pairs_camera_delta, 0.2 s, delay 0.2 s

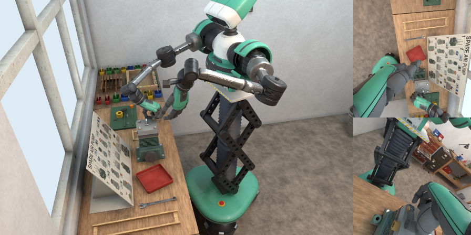R -116 11 1533, 5 83 55, 100 -7 1, 9, tips 18 30 106, 18 65 108, 6 44 73, -10 40 63, -22 40 58. L -53 -61 1177, -62 0 78, -27 -94 -22, 10, tips 69 -88 87, 29 -109 120, 5 -116 127, -18 -110 121, -41 -93 104. Base. Camera 1057, -4 -83 -56

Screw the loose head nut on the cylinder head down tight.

R: position x=-2 y=+0 z=+1 rotation rx=+0.3 ry=-0.2 rz=+0.5 grip=-1 thumb thumb_x=+0 thumb_y=+2 thumb_z=+0 index index_x=+0 index_y=-2 index_z=+0 middle middle_x=+0 middle_y=+0 middle_z=+0 ring ring_x=+0 ring_y=+0 ring_z=+2 little little_x=+1 little_y=+0 little_z=+1 | L: position x=-1 y=-1 z=+1 rotation rx=-0.1 ry=+0.0 rz=+0.0 grip=-1 thumb thumb_x=-1 thumb_y=+1 thumb_z=+0 index index_x=+0 index_y=+0 index_z=+0 middle middle_x=+0 middle_y=+0 middle_z=+0 ring ring_x=+0 ring_y=+0 ring_z=+0 little little_x=+0 little_y=+0 little_z=+0 | base forward=+0 left=+0 turn_left=+0.0
